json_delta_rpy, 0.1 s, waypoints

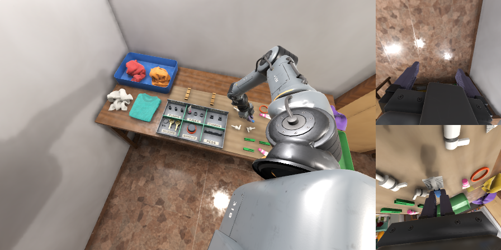R 42 -658 69, -57 -13 -81, -7 -97 21, 14. L 300 400 179, 0 0 -100, 100 0 0, 94. Base. Camera 190 -54 931, 21 -38 -90, -87 -48 0

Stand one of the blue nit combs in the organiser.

{"right": {"position": {"x": 60.6, "y": 27.1, "z": 12.4}, "rotation": {"roll": -18.3, "pitch": -15.3, "yaw": -8.2}, "grip": 0.10}, "left": {"position": {"x": -0.4, "y": 0.1, "z": -0.4}, "rotation": {"roll": 0.1, "pitch": 0.1, "yaw": -0.2}}, "base": {"forward": 0.1, "left": -0.4, "turn_left": 0.0}}
